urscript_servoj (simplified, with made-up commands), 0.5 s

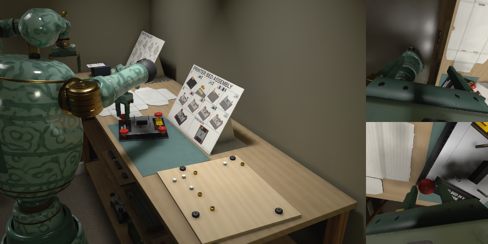R joints 107 6 -110 77 -104 85 -129, 530 2 43, 0 0 -100, -12 -99 0, 49. L joints 142 55 -118 108 149 -109 135, 463 286 239, 0 0 -100, 78 -62 0, 110. Torso joints 259. Base. Camera -659 -1074 720, 78 48 -41, 53 -85 1
right: servoj([1.8601, 0.0966, -1.9277, 1.3365, -1.8216, 1.4888, -2.2588])
right: rq_move(141)
left: servoj([2.4849, 0.9516, -2.0652, 1.8917, 2.5919, -1.9008, 2.3490])
left: rq_move(0)
set_torso([0.259])
set_base([0.000, 0.000, 0.0000])

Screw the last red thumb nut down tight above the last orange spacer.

right: servoj([1.8617, 0.0970, -1.9330, 1.3369, -1.8135, 1.4818, -2.3360])
right: rq_move(195)
set_base([0.000, 0.000, -0.0002])
